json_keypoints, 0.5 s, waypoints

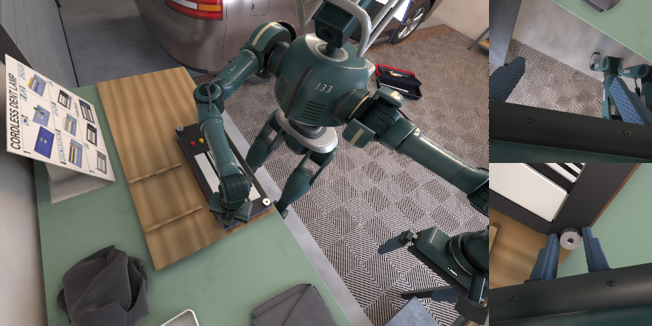R 495 99 884, 0 0 -100, -50 86 0, 30. L 352 479 1101, 0 0 -100, 0 -100 0, 110. Base. Camera 694 254 1564, -47 -33 -82, -71 69 12
{"right": {"points": [494.2, 98.3, 1004.0, 507.3, 76.9, 884.0, 482.1, 120.3, 884.0]}, "left": {"points": [351.5, 479.4, 1220.7, 351.8, 414.4, 1100.7, 351.7, 544.4, 1100.7]}, "base": [0.0, 0.0, 0.000]}

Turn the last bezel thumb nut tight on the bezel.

{"right": {"points": [494.2, 98.2, 1003.9, 493.9, 77.8, 883.8, 495.4, 118.9, 883.9]}, "left": {"points": [351.3, 479.6, 1220.9, 351.7, 414.6, 1100.9, 351.6, 544.6, 1100.9]}, "base": [-0.1, -0.2, 0.000]}
